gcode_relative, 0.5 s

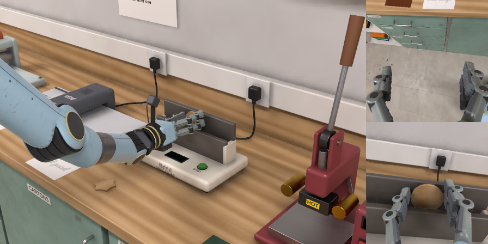R 579 -658 136, 71 -71 1, -70 -70 17, 57. L 596 249 218, 56 -24 -80, -60 -78 -19, 104. Camera -648 -601 722, 90 -2 -44, -4 -100 -2

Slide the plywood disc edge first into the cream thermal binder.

T1 G91 G1 X1.0 Y1.4 Z-8.0 A0.0 B0.0 C0.0 S53.0
